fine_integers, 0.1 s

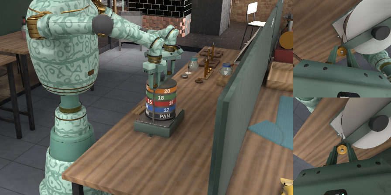R 505 0 267, 1 1 -100, 47 88 1, 29. L 506 209 271, 0 1 -100, -71 -71 -1, 28. Base. Camera 1080 -1500 888, -35 85 -39, 92 39 2
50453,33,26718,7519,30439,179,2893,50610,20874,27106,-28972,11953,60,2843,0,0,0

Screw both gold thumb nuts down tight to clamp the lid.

50410,184,26765,7538,30510,261,5193,50666,20880,27153,-28868,12206,66,5243,3,9,0
